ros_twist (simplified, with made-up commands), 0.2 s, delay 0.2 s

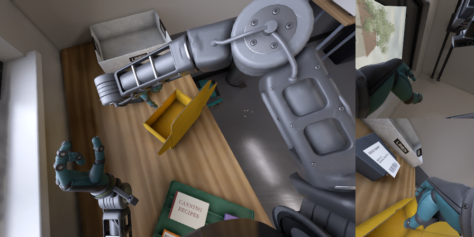R 527 -57 143, -24 -40 -89, 86 -51 0, 51, tips 15 2 124, 15 92 125, 6 44 74, -10 40 66. L 346 147 342, 71 -46 54, 12 -67 -73, 25, tips 15 -19 124, 16 -75 126, 6 -44 74, -10 -40 66. Base. Head -22 68. Camera 213 -21 642, 35 -14 -93, -37 -93 0

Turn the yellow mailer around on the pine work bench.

right_twist: {linear: {x: -0.028, y: -0.009, z: -0.104}, angular: {x: -0.02, y: 0.01, z: 0.00}}
right_gripper: {position: 0.051}
right_thumb: {thumb_x: 0.000, thumb_y: 0.000, thumb_z: 0.000}
right_index: {index_x: 0.000, index_y: 0.000, index_z: 0.000}
right_middle: {middle_x: 0.000, middle_y: 0.000, middle_z: 0.000}
right_ring: {ring_x: 0.000, ring_y: 0.000, ring_z: 0.000}
left_twist: {linear: {x: 0.000, y: 0.000, z: 0.000}, angular: {x: 0.00, y: 0.00, z: 0.00}}
left_gripper: {position: 0.024}
left_thumb: {thumb_x: 0.000, thumb_y: 0.000, thumb_z: 0.000}
left_index: {index_x: 0.000, index_y: 0.000, index_z: 0.000}
left_middle: {middle_x: 0.000, middle_y: 0.000, middle_z: 0.000}
left_ring: {ring_x: 0.000, ring_y: 0.000, ring_z: 0.000}
cmd_vel: {linear: {x: 0.000, y: 0.000}, angular: {z: 0.00}}
head: {pan: 0.00, tilt: 0.00}
